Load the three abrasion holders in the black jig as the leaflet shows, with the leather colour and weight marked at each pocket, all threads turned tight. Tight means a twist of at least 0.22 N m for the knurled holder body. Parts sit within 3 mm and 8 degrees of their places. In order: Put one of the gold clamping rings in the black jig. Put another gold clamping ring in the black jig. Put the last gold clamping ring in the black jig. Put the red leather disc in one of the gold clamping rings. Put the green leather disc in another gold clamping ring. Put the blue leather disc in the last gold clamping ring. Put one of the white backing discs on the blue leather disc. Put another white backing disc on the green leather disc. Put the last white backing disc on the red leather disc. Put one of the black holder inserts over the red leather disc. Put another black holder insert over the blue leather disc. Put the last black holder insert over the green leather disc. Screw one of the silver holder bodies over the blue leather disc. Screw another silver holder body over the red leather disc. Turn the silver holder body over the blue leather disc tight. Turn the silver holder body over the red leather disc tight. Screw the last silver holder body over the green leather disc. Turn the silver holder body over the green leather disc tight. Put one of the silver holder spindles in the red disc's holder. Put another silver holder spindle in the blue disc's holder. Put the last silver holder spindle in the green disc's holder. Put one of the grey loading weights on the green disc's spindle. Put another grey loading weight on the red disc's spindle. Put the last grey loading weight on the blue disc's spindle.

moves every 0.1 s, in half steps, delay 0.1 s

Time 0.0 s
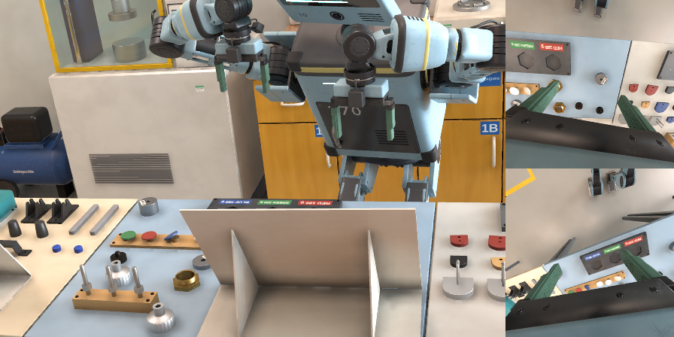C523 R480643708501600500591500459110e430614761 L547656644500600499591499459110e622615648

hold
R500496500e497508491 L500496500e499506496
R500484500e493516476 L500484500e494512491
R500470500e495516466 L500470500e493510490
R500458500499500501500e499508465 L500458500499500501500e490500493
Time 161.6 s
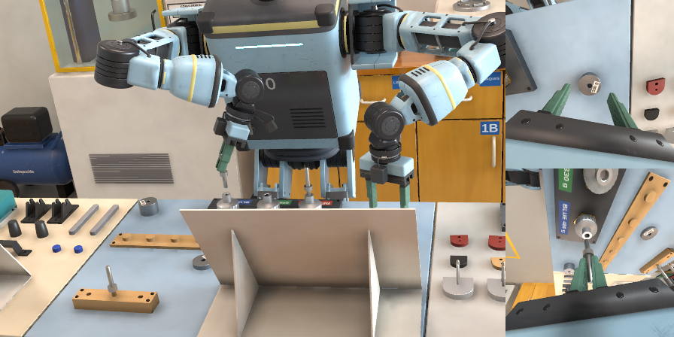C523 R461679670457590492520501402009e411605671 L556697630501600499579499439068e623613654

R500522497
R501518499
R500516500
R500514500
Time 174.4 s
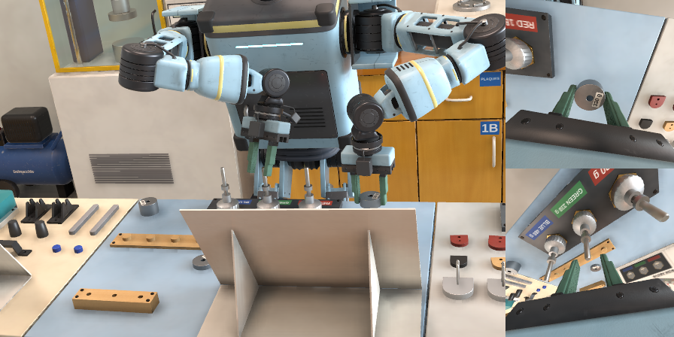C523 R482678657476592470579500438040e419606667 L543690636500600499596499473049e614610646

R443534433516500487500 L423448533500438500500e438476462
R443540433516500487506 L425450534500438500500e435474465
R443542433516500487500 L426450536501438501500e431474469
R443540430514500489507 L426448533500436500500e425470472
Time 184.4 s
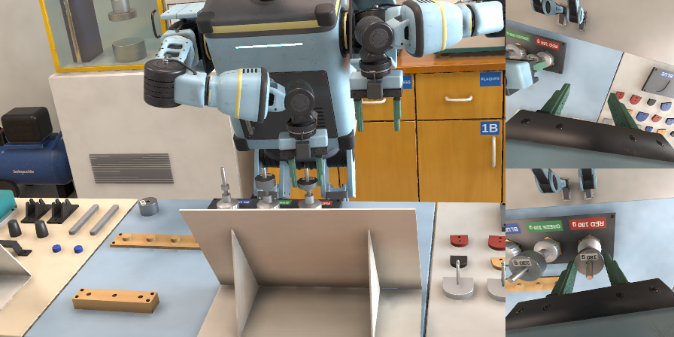C523 R513689656500600500600500491049e437617663 L555654646500600499597500476070e631601664

hold
R500500500
hold
R500496500
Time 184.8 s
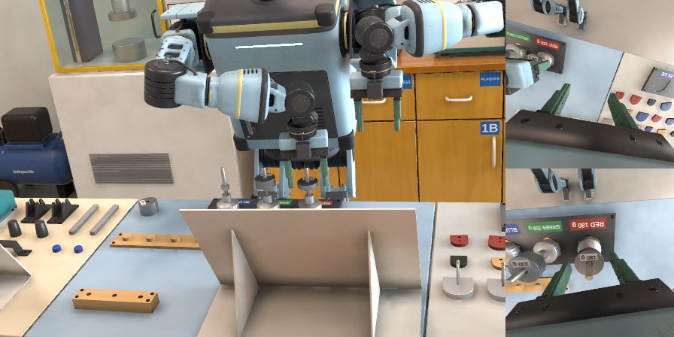C523 R513689656500600500600500491070e437617663 L555654646500600499597500476070e631601664

R500476500
R500454500
R499432501
R496416501
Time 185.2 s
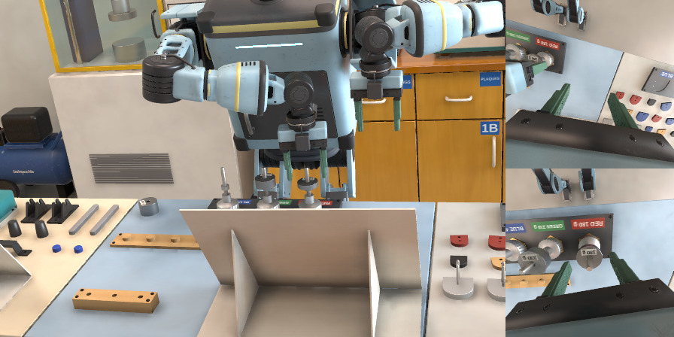C523 R513680656500600500600500491070e437612663 L555654646500600499597500476070e631601664

R487410504
R474416508500498500500
R446438516500496500500
R421464525500494500500
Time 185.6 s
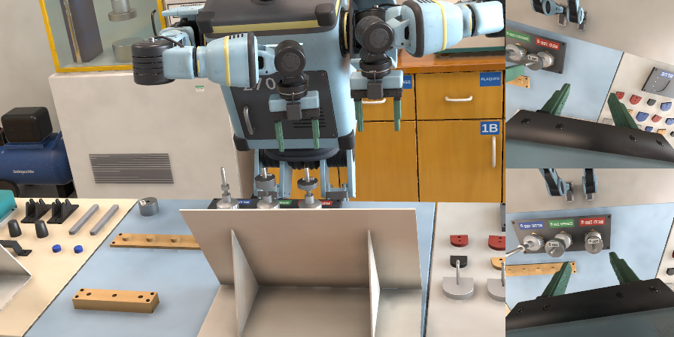C523 R507662658500600500600499492070e429603665 L556654646500600499597500476070e631601664

R406498530501494501500e411492523
R402522531501494501500e408504529
R399536531501494501500e405520534
R401540530500494500500e402524543
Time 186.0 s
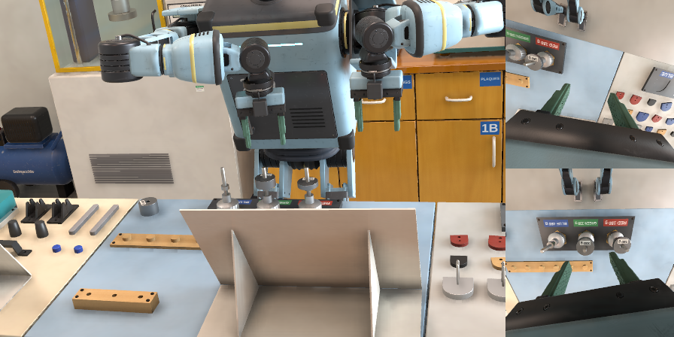C523 R485665665500600500600500497070e408604672 L556654646500600499597500476070e631601664

R402538531500494500500e409522550
R401538533501494501500e409522558
R402540531501494501500e412524567
R402540531501494501500e413524577
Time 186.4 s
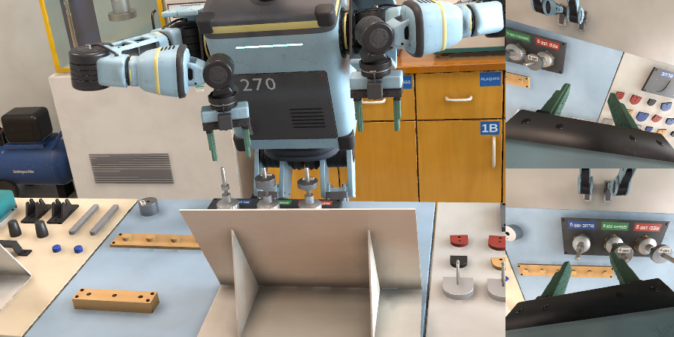C523 R464674672500600500600500501070e388609685 L555654646500600499597500476070e631601664

R402540531500494500500e420522587
R402540531500494500500
R402538531501494501500
R402538531501494501500
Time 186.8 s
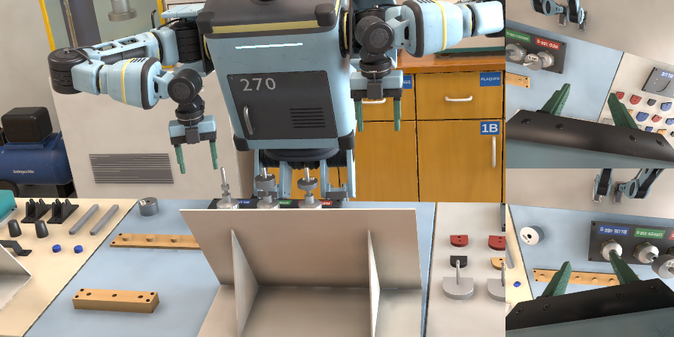C523 R442682679501600500600499506070e371614707 L555654646500600499597500476070e631601664

R402538531500494500500
R402538531500494500497
R403538530501494501500
R406538530501494501500
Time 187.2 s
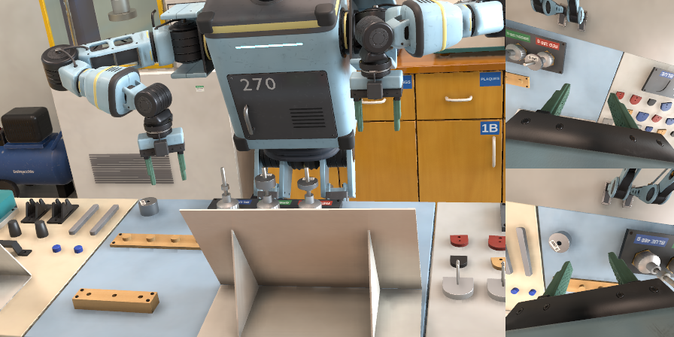C523 R420691686501600501599499511067e362618733 L555654646500600499597500476070e631601664

R423530525
R445520518499498501500
R472510508
hold
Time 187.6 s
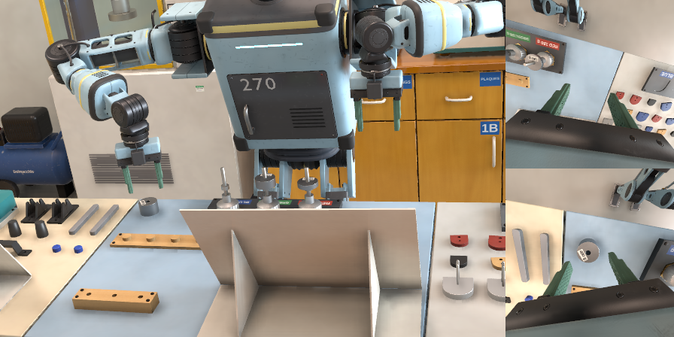C523 R408696691501600500599499513067e361619748 L555654646500600499597500476070e631601664

hold
hold
R500500500
hold
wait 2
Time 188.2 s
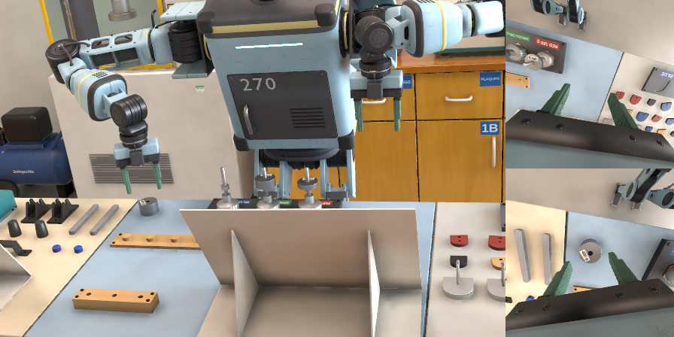C523 R408696690500600500599500513067e361619748 L555654646500600499597500476070e631601664

hold
R500500497
hold
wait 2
R501518501500498500500
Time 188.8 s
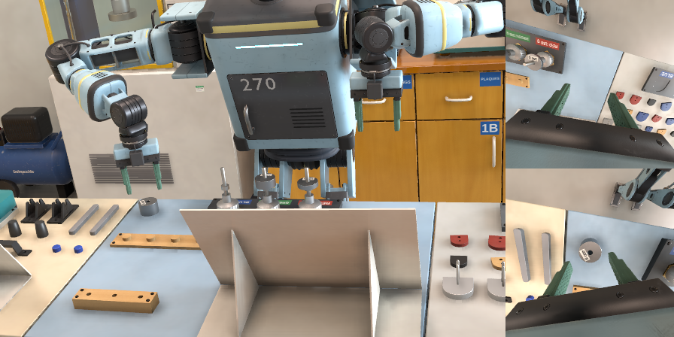C523 R408696690500600500599500513067e361619747 L555654646500600499597500476070e631601664

R501538501e502500482
R501550501e502506479
R501552499500500500500
R501548501
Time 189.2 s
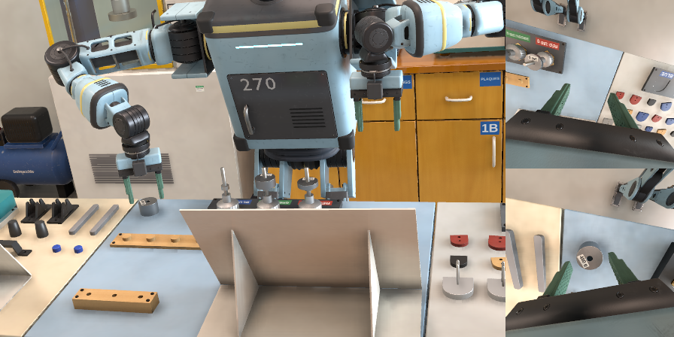C523 R408706690500600501599500514067e361620743 L555654646500600500597500476070e631601663

R500534500
R500518500
hold
hold
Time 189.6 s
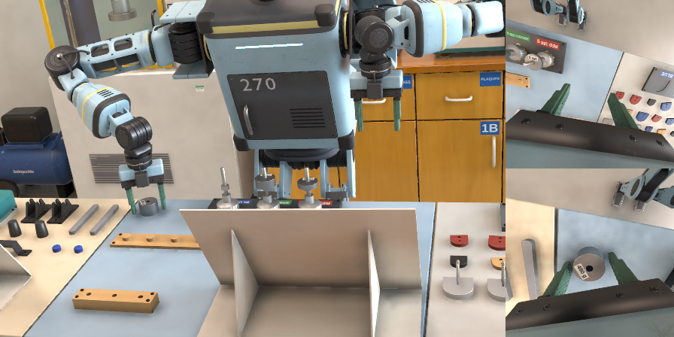C523 R408711690500600501599500514067e361622741 L555654646500600499597500476070e631601664

R500500500500500500460
R500500500500500500460
R500500500500500500460
R500500500500500500460
R500500500500500500490
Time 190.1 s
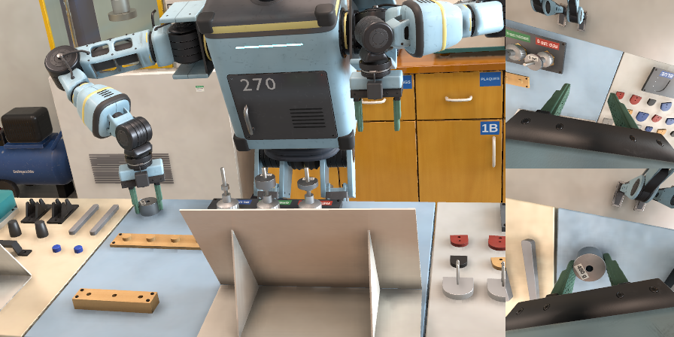C523 R408711690500600501599500514050e361622741 L555654646500600499597500476070e631601664

R500500500500500500490
R500500500500500500490
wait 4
R501476499500502500500
R509452497500508500500
R527434490500530500500 L500500500
R544428485500552500500
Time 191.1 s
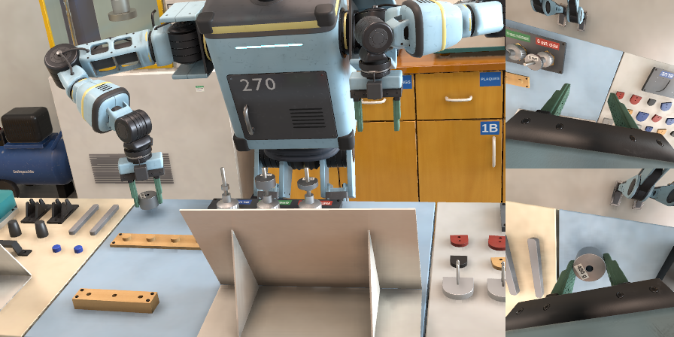C523 R411702689501600501600499503050e361620742 L555654646500600499597500476070e631601663

R554436481500562500500
R557448478500566500500
R560456478500566500500e512486429
R560458478500568500500e516486428
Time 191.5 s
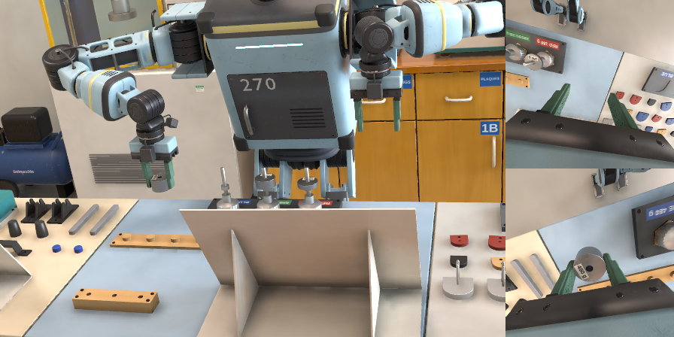C523 R423690685500600500590500456050e362618729 L555654646500600499597500476070e631601663

R558462479500568500500e521488430
R558464479500568500500e523488430
R557464478500568500500e526488430
R558462477499568499500e533488431
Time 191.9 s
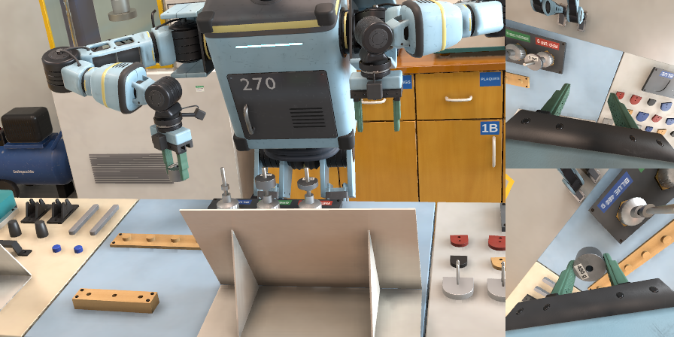C523 R436682680500600501556501417050e367615713 L555654646500600499597500476070e630601663

R560462478500568500500e535486433
R558462479500568500500e538482435
R558466479500570500500e540482438
R560466478499568499500e542482443
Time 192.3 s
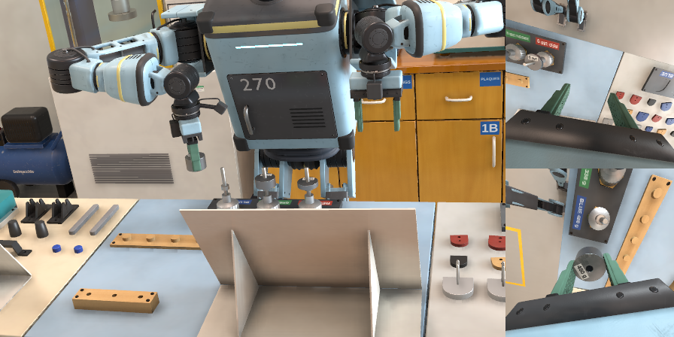C523 R449675675500600501507501400050e376612699 L555654646500600500597500476070e630601663

R560468478499568499500e544482445
R554478481500566500500e546488450
R543490484500552500500e536494462
R530502488500534500500e527500473
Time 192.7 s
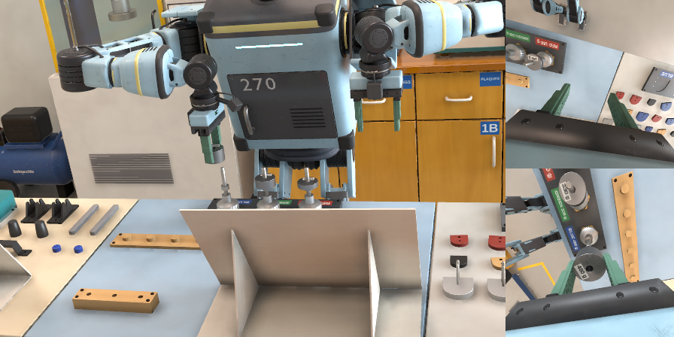C523 R460670671500600501462501408050e385609688 L555654646500600499597500476070e630601663

R516506496500518500500e514502486
R504500499e503500497
Re499500501
hold
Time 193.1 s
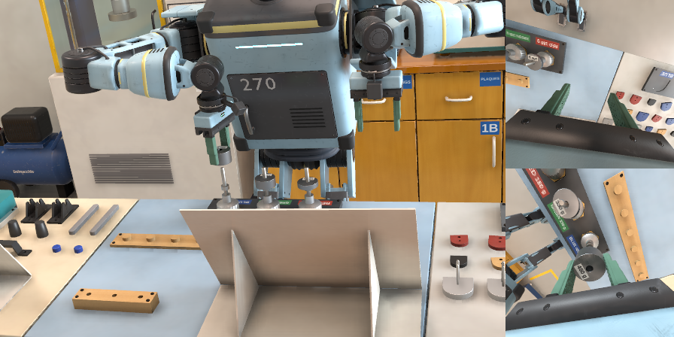C523 R462671670500600501454501411050e387610686 L555654646500600499597500476070e630601663

hold
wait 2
R499508501
R499518504
R499520504
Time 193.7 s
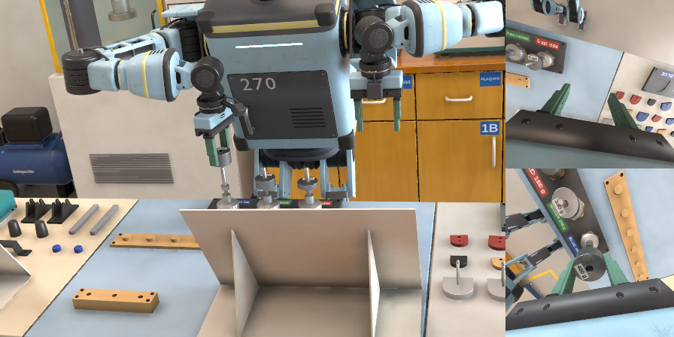C523 R462674670500600501455501411050e387612686 L555654646500600499597500476070e631601663

R500516500
R500514500
R500512500
hold
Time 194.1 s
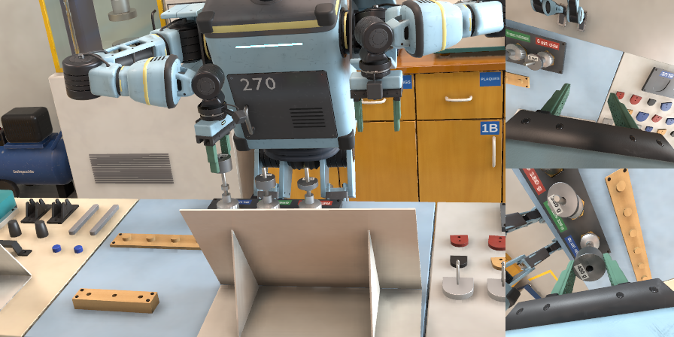C523 R462678670500600501455501411050e386614686 L555654646500600499597500476070e631601663

hold
hold
R501510501
R500524500
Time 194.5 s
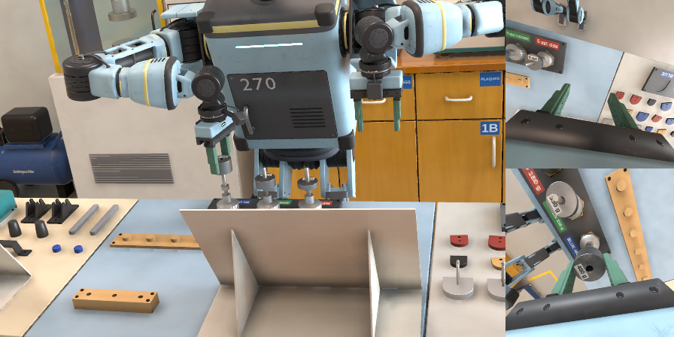C523 R462679670500600501455501411050e387615686 L555654646500600499597500476070e631601663

R500532500
R500534500e500516500
R500528500e500512500
R501520501e501512499
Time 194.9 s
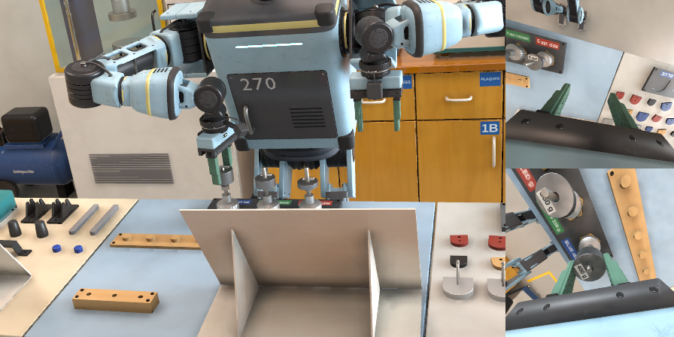C523 R462686670500600501455501411050e387619686 L555654646500600499597500476070e631601664

Re499506499
R500504500499502499521
hold
R500502500501500499500
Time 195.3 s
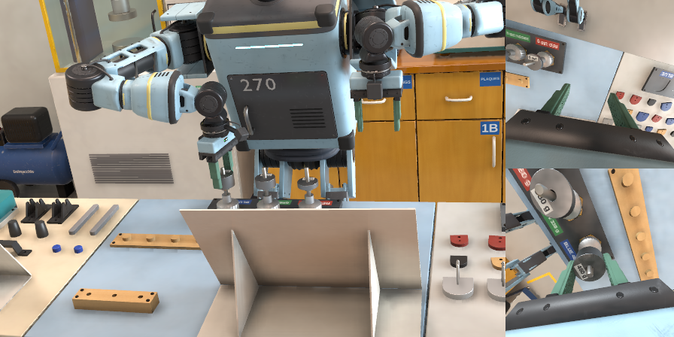C523 R462688670501600500454501411063e387620686 L555654646500600499597500476070e631601663

R500500500
R500496500
R500478500
R499456501500498500500
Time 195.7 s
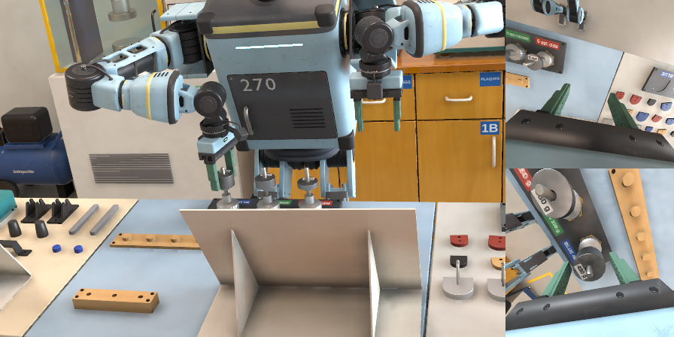C523 R462686670501600501454502411071e386619686 L555654646500600499597500476070e631602663

R491438503499482501500
R486432505499464501500e487452513
R480442505500448500500e483458520
R476458507501438501500e480472522
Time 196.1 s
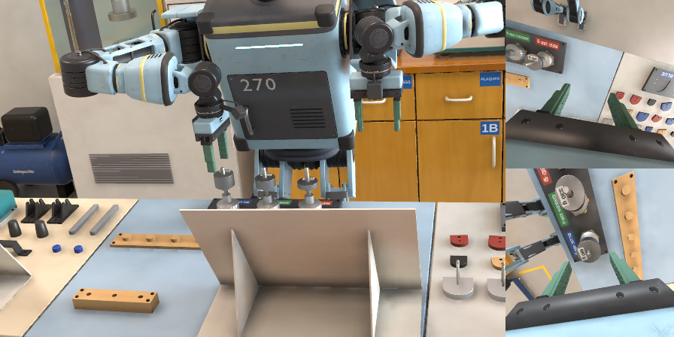C523 R459672671501600500477501403071e384610689 L555654646500600499597500476070e631601663

R473468507501434501500
R473474507500434500500
R473476507500434500500
R474476508500434500500
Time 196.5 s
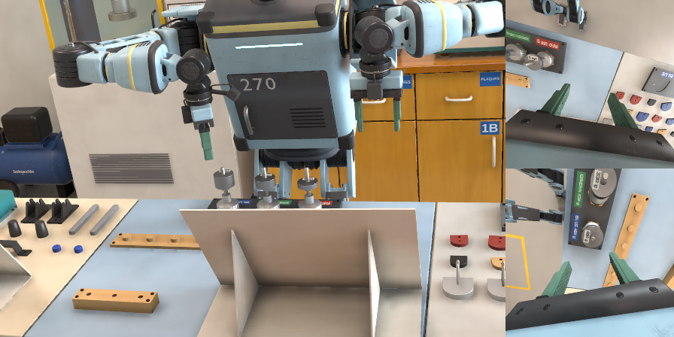C523 R453666673501600501527500404071e379608695 L555654646500600499597500476070e631601663

R476474507500434500500
R474476508500434500500e484486527
R473476507500434500500
R474476508501434501500
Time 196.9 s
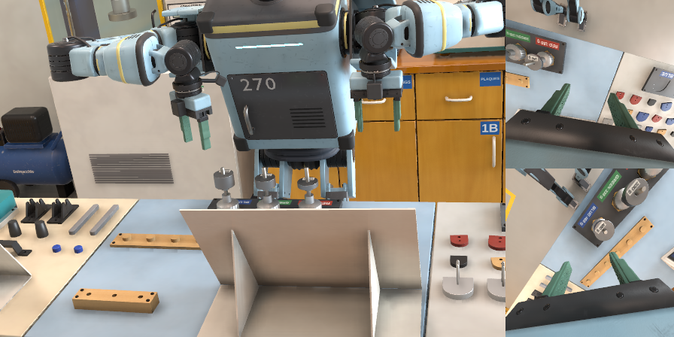C523 R448661674501600500570500429071e375606701 L555654646500600499597500476070e631601663

R474476508501434501500
R476476507500438500500
R480482505500450500500
R487488504500464500500
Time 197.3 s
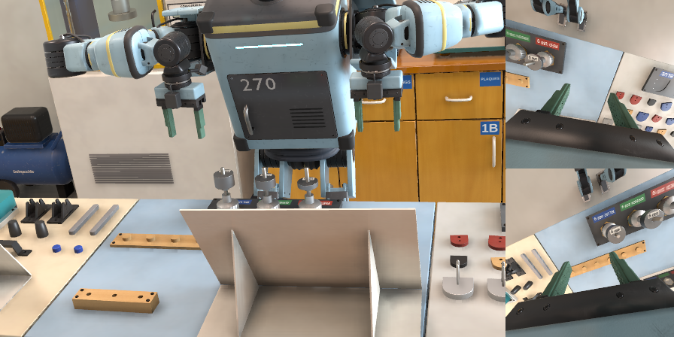C523 R443656676501600500594499467071e371606706 L555654646500600499597500476070e631601663

R493494501500480500500
Re499492504
hold
hold
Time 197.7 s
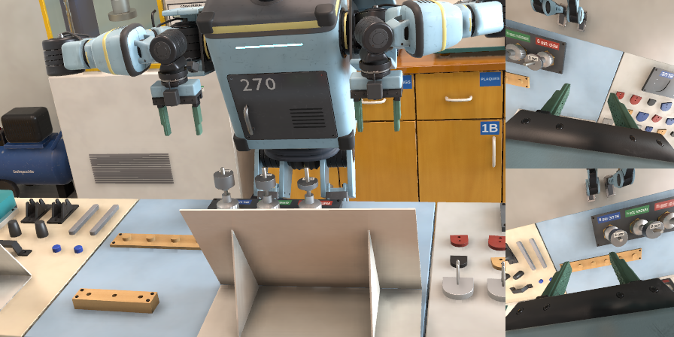C523 R442655676501600500597499475071e371605708 L555654646500600499597500476070e631601663

R500500500
hold
hold
hold
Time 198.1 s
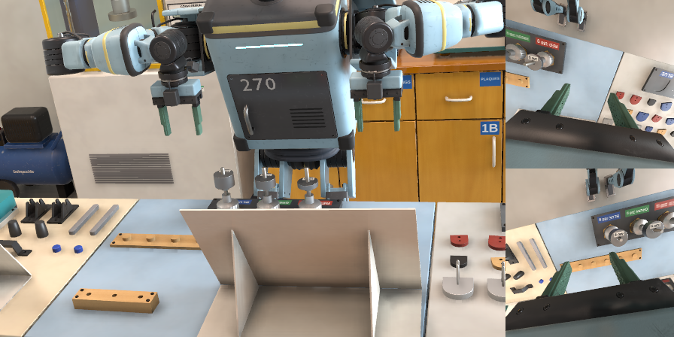C523 R442655676501600500597499475071e371605708 L555654646500600499597500476070e631601663

hold
hold
hold
hold
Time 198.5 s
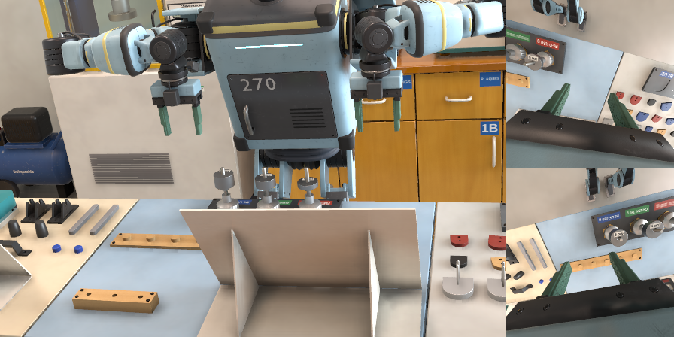C523 R442655676501600500597499475071e371605708 L555654646500600499597500476070e631601663

done
